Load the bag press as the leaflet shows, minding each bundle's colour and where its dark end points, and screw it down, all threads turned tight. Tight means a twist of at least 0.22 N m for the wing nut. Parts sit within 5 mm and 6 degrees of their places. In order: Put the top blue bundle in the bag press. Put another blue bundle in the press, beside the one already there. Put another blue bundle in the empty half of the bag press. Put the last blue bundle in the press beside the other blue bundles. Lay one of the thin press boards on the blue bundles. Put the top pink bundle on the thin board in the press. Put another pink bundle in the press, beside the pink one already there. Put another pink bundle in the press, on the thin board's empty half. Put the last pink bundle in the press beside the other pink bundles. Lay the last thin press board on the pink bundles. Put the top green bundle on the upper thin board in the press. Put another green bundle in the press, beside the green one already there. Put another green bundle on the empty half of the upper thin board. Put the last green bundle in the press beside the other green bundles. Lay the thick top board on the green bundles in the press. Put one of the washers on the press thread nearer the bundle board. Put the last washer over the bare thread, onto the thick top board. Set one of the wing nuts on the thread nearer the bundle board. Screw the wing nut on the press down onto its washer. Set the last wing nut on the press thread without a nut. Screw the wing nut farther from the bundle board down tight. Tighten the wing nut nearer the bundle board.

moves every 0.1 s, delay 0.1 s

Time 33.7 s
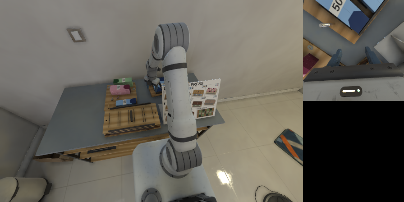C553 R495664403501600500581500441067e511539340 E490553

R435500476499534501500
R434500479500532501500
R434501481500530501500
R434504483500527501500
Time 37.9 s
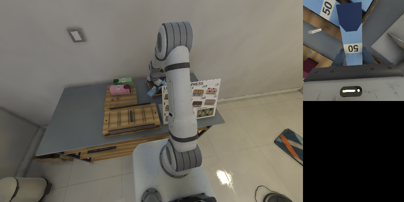C553 R505664404499600500582500443049e513538340 E490553

R561500530501470499500
R560499533501471499500
R559500535501472500500
R557500537500473499500
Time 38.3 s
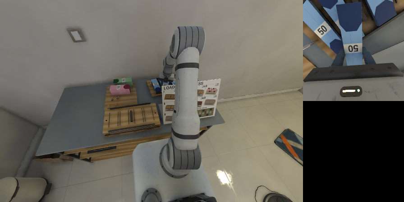C553 R532665417499600500599501484049e529545348 E490553

R556500538500475499500
R556501538500477499500
R555504538501479500500
R553509538501484500500
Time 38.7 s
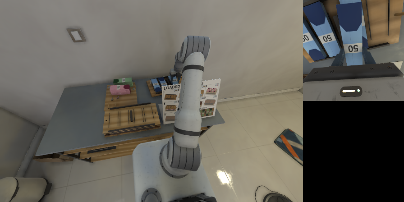C553 R555665432500600499599500517049e540556356 E490553

R549514535501489500500
R537518526500494499500
R523520516
R509513507
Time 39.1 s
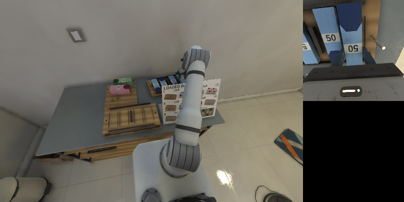C553 R569671442500600499596501528049e548569362 E490553

R503506502
hold
R499500500501500500500
hold
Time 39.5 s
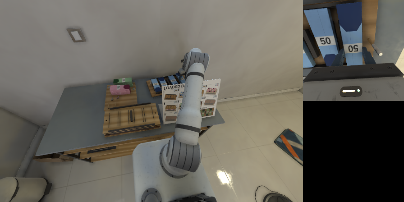C553 R571673444500600499596500527049e549574364 E490553

hold
R499503499
R498507498
R498510498
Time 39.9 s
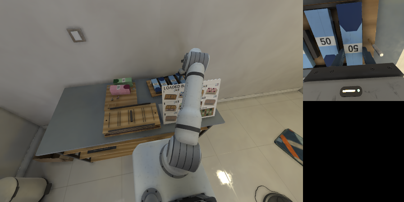C553 R571675443500600500596500528049e549574364 E490553

R499509499
R500507500
R500504500500501500512
R500502500
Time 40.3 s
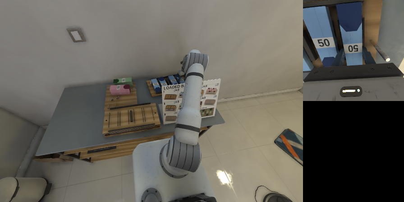C553 R571678443500600500596500527049e549575364 E490553

R500500500500500500500
R500500500
hold
hold
R500489500
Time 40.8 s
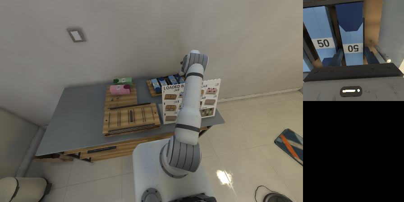C553 R571678443500600500596500527061e549576364 E490553

R500475499
R496458497
R489450493
R476448487
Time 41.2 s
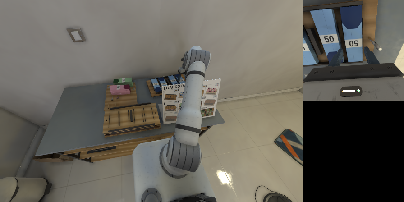C553 R569664442500600500596500527061e547567360 E490553

R463452478500500500469
R451464471500501500500
R445476467
R441488466499501500500
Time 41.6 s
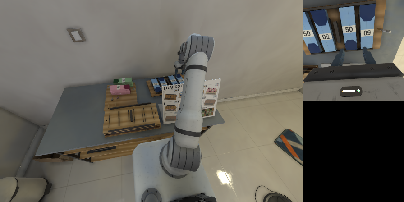C553 R554650434500600501596499526046e541552353 E490553

R440495465499502501500
R440498463
R442499461500502500500
R443500460
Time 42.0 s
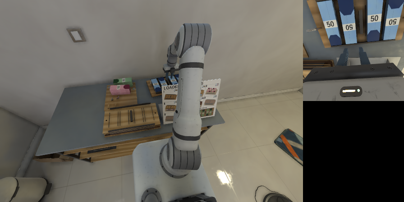C553 R527648418500600501597499524030e526537340 E490553

R444500458499502500500
R446500456499502501500
R447500454
R449500452500502501500
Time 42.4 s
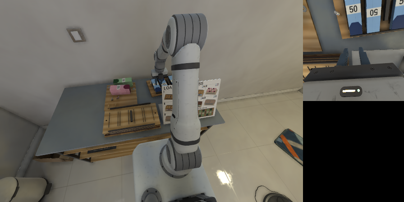C553 R508648403501600500598499522030e519532333 E490553

R451499451
R453499449499502501500
R455500447
R456501445499502500500
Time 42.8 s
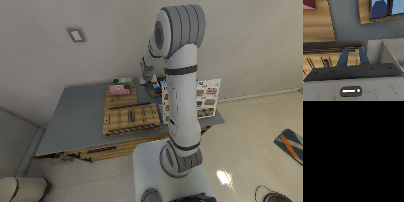C553 R486648381500600500598500519030e509524318 E490553

R457502444
R458505444
R460511446500501501500
R463522451
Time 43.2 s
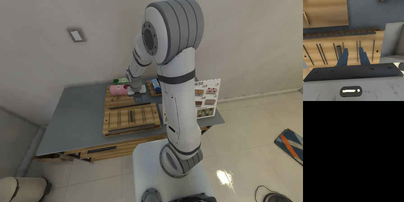C553 R469650359501600501598499518030e503521308 E490553

R467532457
R478535472
R488531486
R497520496
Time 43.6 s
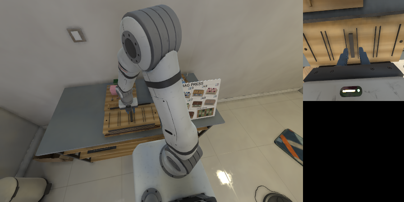C553 R460663346500600501598499517030e493525310 E490553

R499508499
hold
R500499500
hold
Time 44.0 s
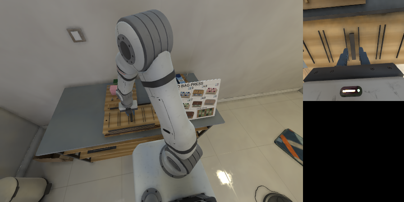C553 R460665346500600500598500517030e492526311 E490553

R500503500
R499509500
R498514500
R498514500
R500511499499500500470
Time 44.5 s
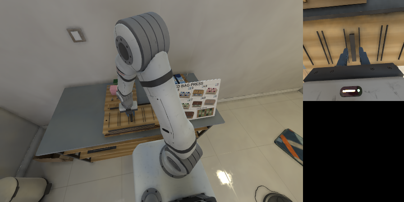C553 R459668346500600500598500517030e489528313 E490553

R501506500
R500503500500500500500
R500501500
hold
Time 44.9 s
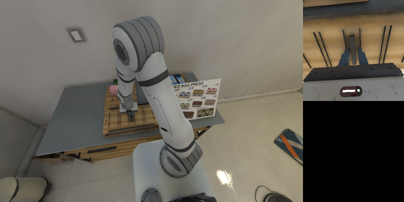C553 R459671346500600500598500517015e488529315 E490553

hold
hold
hold
R500489500
R500476501
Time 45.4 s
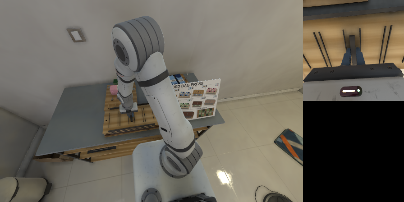C553 R459671346500600500598500517013e488529314 E490553

R499460506
R497452513
R493452529
R490460544
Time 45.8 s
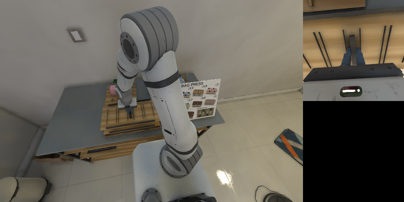C553 R459655349500600500598500517013e497522307 E490553

R487473556500499500500
R486484561
R488493564500499500500
R493497565501499500500
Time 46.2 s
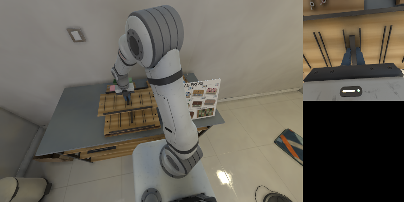C553 R454645371500600499598500518013e495527317 E490553

R504499564501498500500
R515499562
R528499557501498501500
R538499552
